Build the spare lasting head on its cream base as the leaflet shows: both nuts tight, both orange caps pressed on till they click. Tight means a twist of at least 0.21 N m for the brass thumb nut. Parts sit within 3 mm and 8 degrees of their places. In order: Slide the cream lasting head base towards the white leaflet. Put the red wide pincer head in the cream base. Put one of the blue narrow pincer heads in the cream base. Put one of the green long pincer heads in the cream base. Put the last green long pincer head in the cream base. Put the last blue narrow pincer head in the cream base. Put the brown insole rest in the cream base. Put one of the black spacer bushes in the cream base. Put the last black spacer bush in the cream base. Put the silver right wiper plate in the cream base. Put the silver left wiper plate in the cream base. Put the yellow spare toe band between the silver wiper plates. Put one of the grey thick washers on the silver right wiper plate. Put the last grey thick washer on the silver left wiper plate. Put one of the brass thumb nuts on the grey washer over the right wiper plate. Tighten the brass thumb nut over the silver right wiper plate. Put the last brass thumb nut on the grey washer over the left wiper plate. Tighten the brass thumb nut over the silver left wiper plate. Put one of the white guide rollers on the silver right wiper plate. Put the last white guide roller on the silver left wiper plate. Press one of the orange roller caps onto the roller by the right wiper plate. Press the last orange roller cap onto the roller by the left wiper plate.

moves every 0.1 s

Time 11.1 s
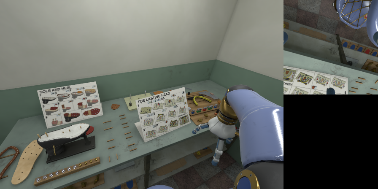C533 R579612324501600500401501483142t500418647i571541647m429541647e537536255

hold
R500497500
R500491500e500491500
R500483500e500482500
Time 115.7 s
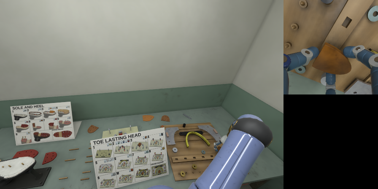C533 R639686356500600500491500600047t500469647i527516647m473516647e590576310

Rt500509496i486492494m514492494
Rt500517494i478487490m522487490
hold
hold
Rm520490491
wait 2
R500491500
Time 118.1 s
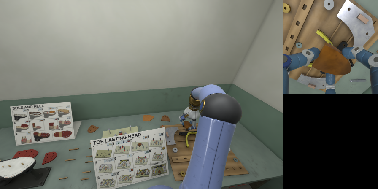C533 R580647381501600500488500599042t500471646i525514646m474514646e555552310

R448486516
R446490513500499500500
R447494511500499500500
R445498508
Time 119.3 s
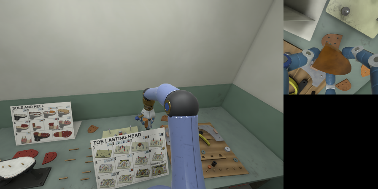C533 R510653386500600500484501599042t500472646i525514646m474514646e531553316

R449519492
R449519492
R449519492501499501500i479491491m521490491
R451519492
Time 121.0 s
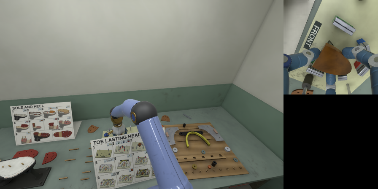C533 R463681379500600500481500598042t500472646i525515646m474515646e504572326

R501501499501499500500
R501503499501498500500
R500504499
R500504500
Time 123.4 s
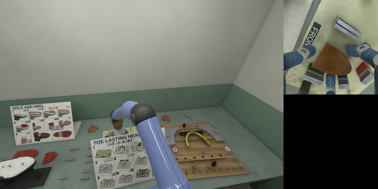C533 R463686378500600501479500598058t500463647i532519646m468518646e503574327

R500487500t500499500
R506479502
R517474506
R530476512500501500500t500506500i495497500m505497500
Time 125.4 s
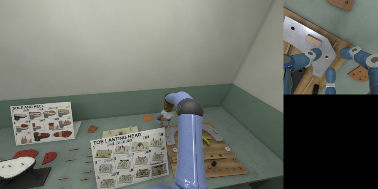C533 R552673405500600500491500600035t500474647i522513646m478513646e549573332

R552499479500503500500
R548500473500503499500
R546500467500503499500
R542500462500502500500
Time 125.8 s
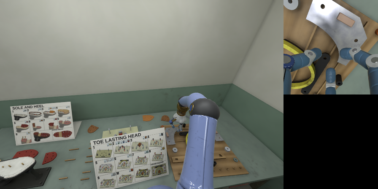C533 R570673396500600501495499600035t500474647i522513646m478513646e558568326

R540499459500502500500
R538499458499502500500
R537499458499503500500
R537500458
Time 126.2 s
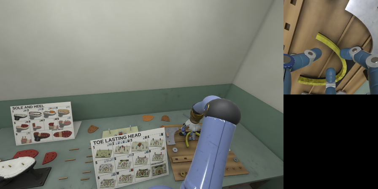C533 R587673379500600501498499600035t500474647i522513646m478513646e566561316

R537500457500502500500
R537500458500502500500
R536501460499502500500
R535504461499502500500
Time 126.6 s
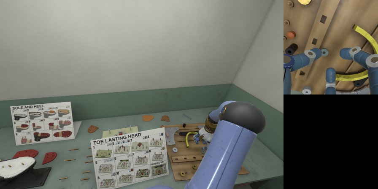C533 R604673360500600501501499600035t500474647i522513646m478513646e572557307

R532507463499502500500
R529511466499502500500
R526516470500502500500
R520520478
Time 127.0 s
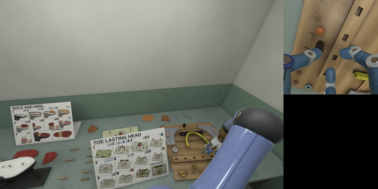C533 R617678345499600501504499600035t500474647i522513646m478513646e579558301

R512521486
R505516494
R502508498
hold
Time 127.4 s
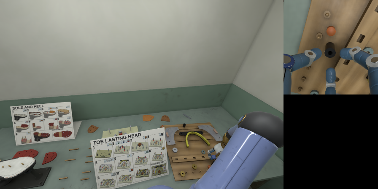C533 R620684342499600501504499600035t500474647i522513646m478513646e582562301

hold
R499500500
R499505499
R499514499499501500500
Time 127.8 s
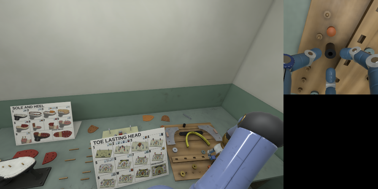C533 R620686342500600501504499600035t500474647i522513646m478513646e583562302

R500520499
R500520500
R500514500
R500507501
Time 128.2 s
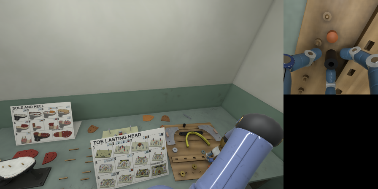C533 R620693341499600500505500600035t500474647i522513646m478513646e585566305

hold
hold
Rt500506499i496498500m504498500
Rt500511499i491495500m509495500
Rt500503499i497498499m503498499
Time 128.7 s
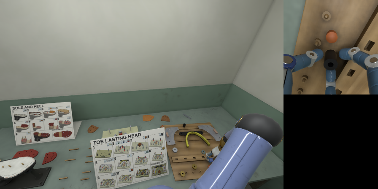C533 R620693342500600500505500600031t500477646i521512646m479512646e585567305

Rt500506498i492495497m508495497
Rt500502500i498499500m502499500
Ri498499501m502499501
Rt500499500i499500500m501500500
Rt500504498i492496496m507496496
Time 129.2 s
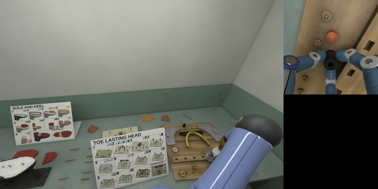C533 R620693342500600500505500600019t500482646i515509646m485509646e585567305

Rt500509495i487492492m513492492
Rt500510495i487492492m513492492
Rt500511495i487492493m513492493
hold
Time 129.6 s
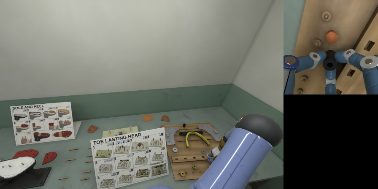C533 R620693342500600500505500600016t500483645i514508645m487507645e585567305

hold
hold
R500490500t500511495
R499480500e494488490
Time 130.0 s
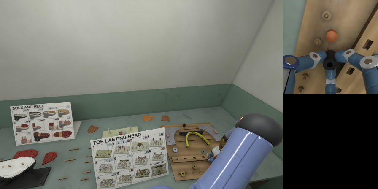C533 R620692341500600500505500600016t500483645i514508645m487507645e585566304

R496467503e489481487
R492459507500499500500
R483457516
R475462524500499500500
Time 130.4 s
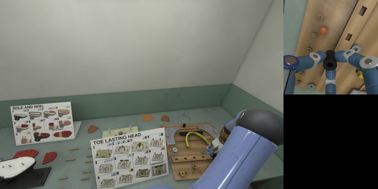C533 R615675346500600500504500600016t500483645i514508645m487508645e578557300

R468470531499498500500
R463479535499497501500
R460489537
R460494538500498500500
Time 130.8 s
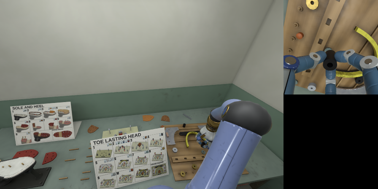C533 R600667361500600499501501600016t500483645i514508645m487508645e569554304

R459498539500497500500
R458499539
R458500538501498500500
R457500537501497500500
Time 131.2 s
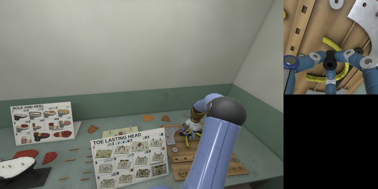C533 R582667377500600500498500600016t500483645i514508645m487508645e562557312

R455500535500497500500
R455500533500497500500
R453500529
R451499527501498501500
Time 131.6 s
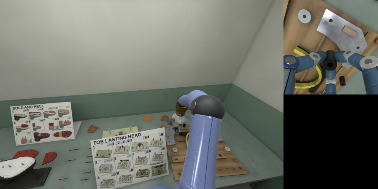C533 R563667390500600499494501600016t500483645i513508645m487508645e555561321

R449499525501497501500
R448500523501497500500i488491493m512491493
R447500520500497500500
R446500517500497500500
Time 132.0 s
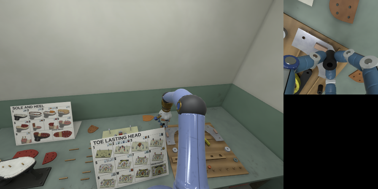C533 R544667398500600499491501600016t500483645i514507645m487507645e545565327

R446499514
R446500511501498500500
R445500509501497500500
R445500508
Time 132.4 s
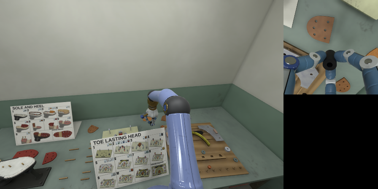C533 R518667404500600500487500599016t500483645i514507645m487507645e534569331

R445499508500498500500
R445500508500497501500
R448502507
R450503507501498500500
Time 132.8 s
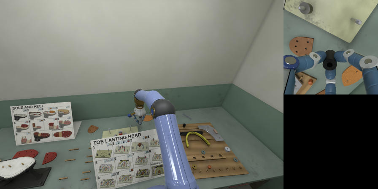C533 R498667407500600499484501599016t500483645i514507645m487507645e522576335

R454505507501498500500
R457507506500498500500i488492493m511490493
R468511504
R479512503501499501500
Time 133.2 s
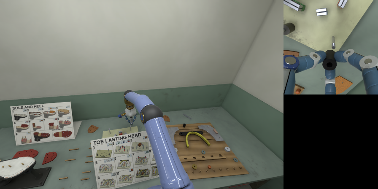C533 R482670409501600499482501598016t500483646i514507645m487507645e512586338

R490508502501499501500
hold
R500500500
hold
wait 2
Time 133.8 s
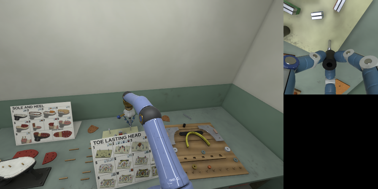C533 R479673410500600500481500598016t500483646i513507645m487507645e511588338

R501500500499500500500
R501502499497500500500
R501505500496500500500
R500506500
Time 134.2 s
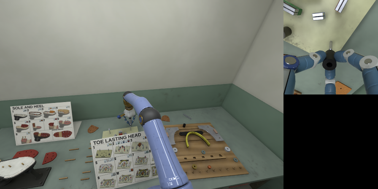C533 R479674409500600496481504598016t500483646i513507645m487507645e511591339

R500506500
R500505499
R501505500
R500505500
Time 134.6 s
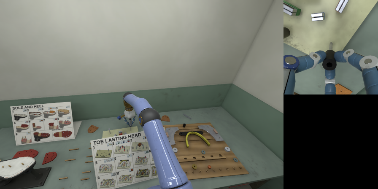C533 R479676409500600496481504598016t500483646i513507645m487507645e510592340

R500505500
R500505500
R500505500
R500505500t500512494i489492493m511491493
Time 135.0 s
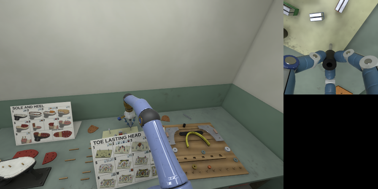C533 R479678409500600496481504598016t500483646i513507645m487507645e510593340

R500504500
hold
hold
hold
R500506500
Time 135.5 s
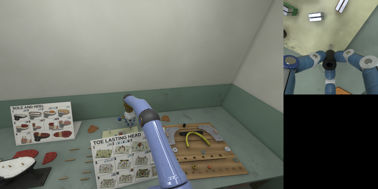C533 R479680410500600496481504598016t500483646i513507645m487507645e510594340

R500513500
R500519500
R500520500
R500519499t500513494i490492494
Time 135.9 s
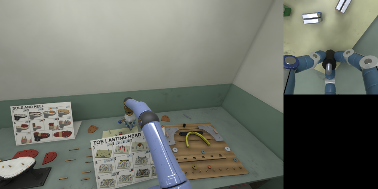C533 R479688409500600496481504598016t500483646i513507645m486507645e510598341

R500514500
R500508499
hold
hold
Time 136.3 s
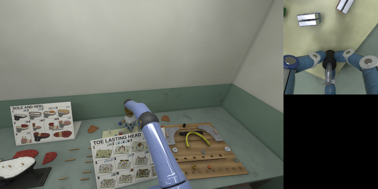C533 R479691409500600496481504598016t500483646i513507645m486507645e509600342

hold
Rt500510496i492493496m508493495
Rt500503499i497498499m503498499
Rt500499500i500501500m499500500
Rt500499500i501501500m499501500
Rt500498499i502501499m498501499
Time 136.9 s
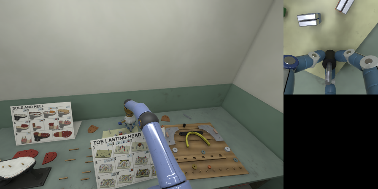C533 R479690409500600496481504598019t500481646i514508646m485507645e509600342

Rt500498500m498501500
Rt500497500i503501500m497501500
Ri503502500m497502500
Rt500498500i504503501m497503501
Rt500498500m497503501
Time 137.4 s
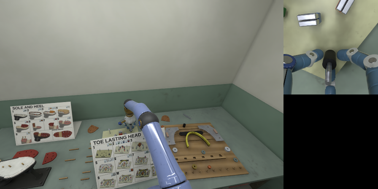C533 R479691409500600496481504598028t500477646i519510645m481510645e509600342

R500499500i502502501
R500493500i502501501
R500485500i501501501m499501501
R501477500
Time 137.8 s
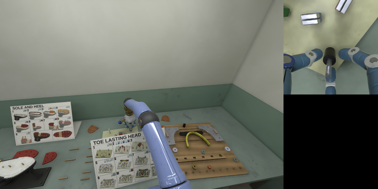C533 R479687409500600496481504598032t500476646i521512646m479512646e510598341

R501471500
R500465500e505485496
R500463500
R501469500
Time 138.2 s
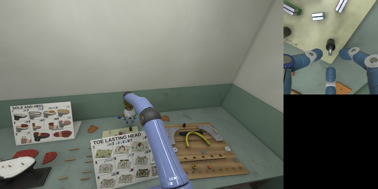C533 R479672410500600496481503598032t500476646i521512647m479512647e511591340

R500478500
R500489500
hold
hold
hold
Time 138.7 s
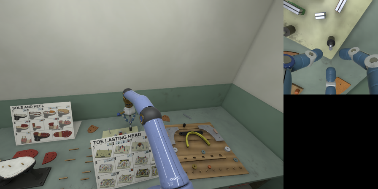C533 R479668409500600496481504598032t500476646i521512647m479512647e511589339

hold
B499500500
B492496500
B481490500
B474487500
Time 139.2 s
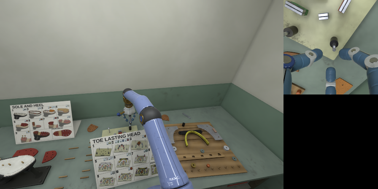C534 R479669409500600496481504598032t500476646i521512647m479512647e513589337

B476488500
B487493500
B496491500
B501481500
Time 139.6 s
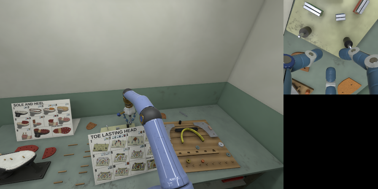C533 R479668410500600496481504598032t500476646i521512647m479512647e512589339

B501466500
B502455500
B502449500
B503448500
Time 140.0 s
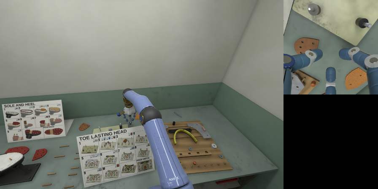C533 R479668410500600496481504598032t500476646i521512647m479512647e514589340

B502451500
B502460500
B501472500
B501488499
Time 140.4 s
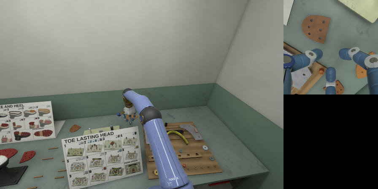C533 R479668409500600496481504598032t500476646i521512647m479512647e510589339

hold
hold
hold
hold
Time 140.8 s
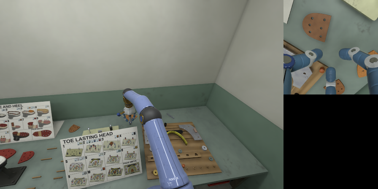C533 R479668409500600496481504598032t500476646i521512647m479512647e511589339

hold
R510500502500498500500t500498501i502501500m498501500
R523500504500496500500
R538499506501493500500
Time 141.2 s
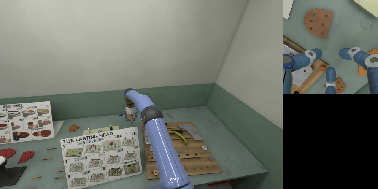C533 R483668410500600496478504598035t500475647i522513647m478513647e514588339

R548500507501490500500t500499500
R553499508501489500500
R555500509500489500500
R555499510501489500500
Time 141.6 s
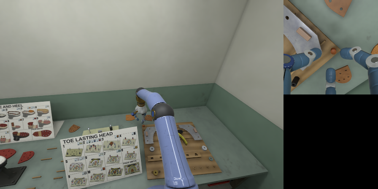C533 R501668413500600497466503594036t500474647i523513647m477513647e525584340

R555500509501489500500
R555500509501490500500
R555501509501490500500
R552504509501490500500
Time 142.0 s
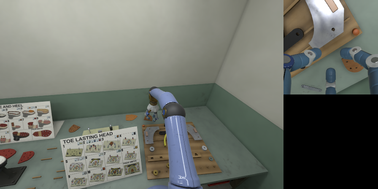C533 R527668418500600499450501587036t500474647i523513647m477513647e537585340

R550506508501490500500
R546510508501491500500
R543515507501491500500
R535522506500493500500
